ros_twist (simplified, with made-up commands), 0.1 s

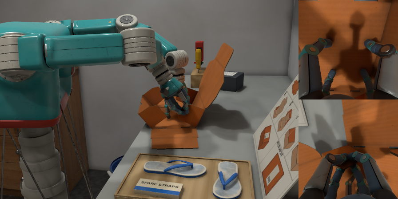R 545 -70 64, 48 -21 -85, -31 87 -39, 2, tips 0 -8 123, 8 0 123, 0 7 123, -8 0 123. L 542 53 15, 0 0 -100, 81 59 -1, 86, tips 0 50 123, 50 0 123, 0 -50 123, -49 0 123. Base. Camera 310 -1129 447, 10 95 -30, 99 -12 -4

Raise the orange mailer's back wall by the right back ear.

right_twist: {linear: {x: -0.002, y: 0.013, z: -0.023}, angular: {x: 0.02, y: 0.03, z: -0.23}}
right_gripper: {position: 0.000}
right_thumb: {thumb_x: 0.000, thumb_y: 0.000, thumb_z: 0.000}
right_index: {index_x: 0.000, index_y: 0.000, index_z: 0.000}
right_middle: {middle_x: 0.000, middle_y: 0.000, middle_z: 0.000}
right_ring: {ring_x: 0.000, ring_y: 0.000, ring_z: 0.000}
left_twist: {linear: {x: 0.000, y: 0.000, z: 0.000}, angular: {x: 0.00, y: 0.00, z: 0.00}}
left_gripper: {position: 0.086}
left_thumb: {thumb_x: 0.000, thumb_y: 0.000, thumb_z: 0.000}
left_index: {index_x: 0.000, index_y: 0.000, index_z: 0.000}
left_middle: {middle_x: 0.000, middle_y: 0.000, middle_z: 0.000}
left_ring: {ring_x: 0.000, ring_y: 0.000, ring_z: 0.000}
cmd_vel: {linear: {x: 0.000, y: 0.000}, angular: {z: 0.00}}
